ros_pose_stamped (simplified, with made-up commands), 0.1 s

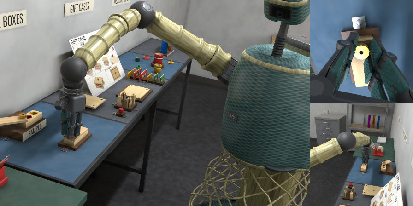R 873 -62 863, 0 0 -100, 41 -91 0, 21. Base. Camera 1142 1048 1485, -43 -81 -39, -90 42 14
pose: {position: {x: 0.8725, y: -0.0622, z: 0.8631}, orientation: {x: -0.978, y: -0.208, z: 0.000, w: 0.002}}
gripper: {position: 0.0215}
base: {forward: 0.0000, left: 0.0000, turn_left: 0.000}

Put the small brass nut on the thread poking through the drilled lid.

pose: {position: {x: 0.8726, y: -0.0622, z: 0.8629}, orientation: {x: -1.000, y: 0.009, z: 0.002, w: -0.001}}
gripper: {position: 0.0124}
